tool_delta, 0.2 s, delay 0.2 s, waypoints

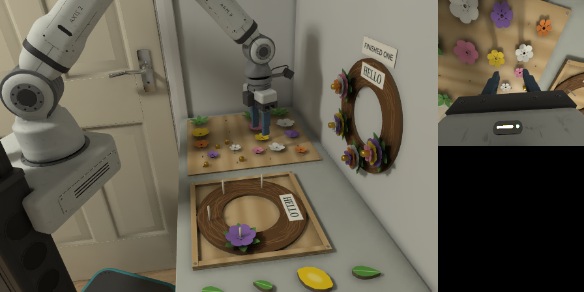R 85 431 850, 0 100 0, 39 -1 -92, 51. Base. Camera 499, -4 50 87, 100 8 0

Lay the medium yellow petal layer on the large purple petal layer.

R525464525501500494500 B501500500
